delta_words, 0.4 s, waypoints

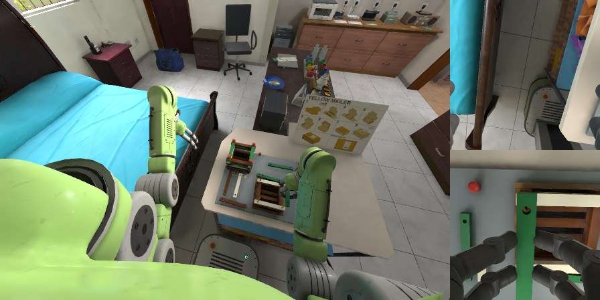R 276 641 231, 0 100 0, -98 0 20, 12, tips 19 -13 146, 18 15 146, -18 13 146, -18 -15 146. L -213 566 443, 0 100 0, 100 0 -9, 126, tips 18 74 147, 18 -74 147, -18 -74 147, -18 74 147. Base. Camera 780, 0 81 58, 100 0 0

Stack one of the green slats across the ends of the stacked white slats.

R down 39 tipaway 0 close 12t500510496i500486494m500487495r500513495 L right 0 B500500500
